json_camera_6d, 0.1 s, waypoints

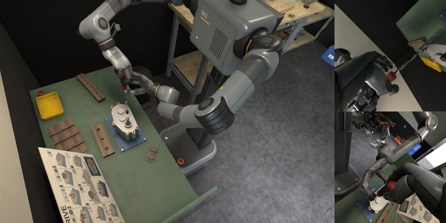R -192 -159 884, -10 56 82, 74 59 -31, 25, tips 16 25 124, 25 65 124, 6 69 125, -13 41 58. L -196 -118 941, -98 9 -17, 18 73 -66, 52, tips 17 -12 123, 27 -81 125, 6 -81 124, -16 -81 121. Base. Camera 1807, 10 -57 -82
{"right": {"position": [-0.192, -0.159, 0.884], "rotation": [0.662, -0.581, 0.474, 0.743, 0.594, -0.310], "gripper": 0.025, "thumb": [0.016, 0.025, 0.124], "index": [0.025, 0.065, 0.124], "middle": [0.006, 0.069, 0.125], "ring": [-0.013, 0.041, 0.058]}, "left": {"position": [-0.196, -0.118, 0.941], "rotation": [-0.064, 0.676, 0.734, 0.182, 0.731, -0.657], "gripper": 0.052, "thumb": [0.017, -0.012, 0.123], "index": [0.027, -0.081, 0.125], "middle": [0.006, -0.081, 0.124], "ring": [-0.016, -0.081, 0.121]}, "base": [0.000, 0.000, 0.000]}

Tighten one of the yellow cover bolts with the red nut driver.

{"right": {"position": [-0.191, -0.158, 0.883], "rotation": [0.995, 0.026, 0.101, 0.036, 0.824, -0.566], "gripper": 0.010, "thumb": [0.018, 0.042, 0.119], "index": [0.024, 0.058, 0.122], "middle": [0.006, 0.060, 0.122], "ring": [-0.013, 0.041, 0.057]}, "left": {"position": [-0.196, -0.118, 0.939], "rotation": [-0.069, 0.674, 0.735, 0.178, 0.733, -0.656], "gripper": 0.052, "thumb": [0.017, -0.012, 0.123], "index": [0.026, -0.081, 0.124], "middle": [0.006, -0.081, 0.124], "ring": [-0.016, -0.081, 0.121]}, "base": [0.000, 0.000, 0.000]}
